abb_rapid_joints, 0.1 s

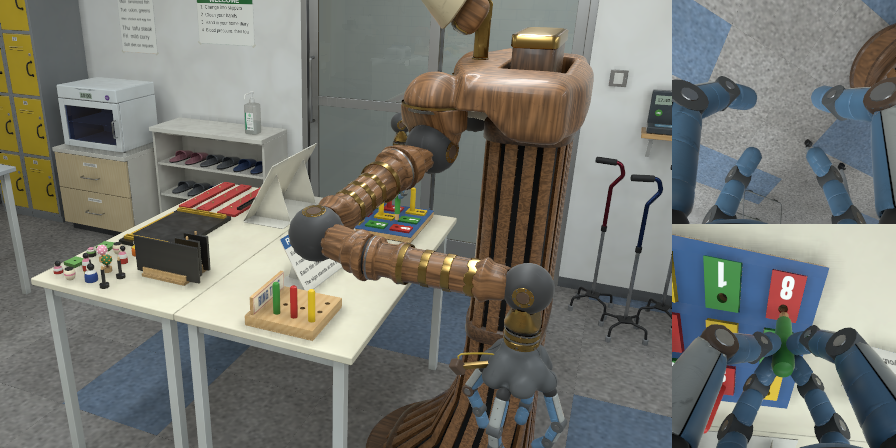R joints 97 96 -114 117 85 -66 -36, 428 -596 937, 0 1 -100, 56 83 1, 15, tips 0 -18 178, 17 0 178, 0 17 178, -18 0 178. L joints 71 80 92 105 -79 -91 -10, -225 737 996, 0 0 -100, 97 -23 0, 80, tips 0 49 179, 49 0 179, 0 -50 179, -50 0 179. Torso joints 385. Base. Camera -312 1719 1755, 37 -85 -37, -92 -40 1
T_ROB_R: MoveAbsJ [97.5,95.7,-113.8,117.4,84.5,-66.1,-36.0], vmax, fine, tool0;
T_ROB_R: g_MoveTo 15.3;
T_ROB_R: Set_thumb [0.0,-17.9,177.9];
T_ROB_R: Set_index [16.9,0.3,178.0];
T_ROB_R: Set_middle [-0.2,17.1,177.7];
T_ROB_R: Set_ring [-18.0,-0.1,178.0];
T_ROB_L: MoveAbsJ [71.0,79.8,92.1,105.4,-79.4,-90.6,-9.6], vmax, fine, tool0;
T_ROB_L: g_MoveTo 79.6;
T_ROB_L: Set_thumb [0.0,49.5,179.0];
T_ROB_L: Set_index [49.1,0.0,178.8];
T_ROB_L: Set_middle [0.0,-49.7,178.9];
T_ROB_L: Set_ring [-49.7,0.0,178.9];
Set_torso [384.6];
Set_base [0.0,0.0,0.0];

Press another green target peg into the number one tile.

T_ROB_R: MoveAbsJ [98.7,95.6,-113.6,110.6,87.0,-65.8,-44.2], vmax, fine, tool0;
T_ROB_R: g_MoveTo 0.4;
T_ROB_R: Set_thumb [0.0,2.7,165.0];
T_ROB_R: Set_index [-12.1,-1.2,158.1];
T_ROB_R: Set_middle [0.1,-11.7,158.8];
T_ROB_R: Set_ring [11.8,0.1,158.0];
T_ROB_L: g_MoveTo 79.5;
T_ROB_L: Set_thumb [0.0,49.3,179.6];
T_ROB_L: Set_index [49.5,0.0,178.9];
T_ROB_L: Set_middle [0.0,-49.4,178.9];
T_ROB_L: Set_ring [-49.4,0.0,178.9];
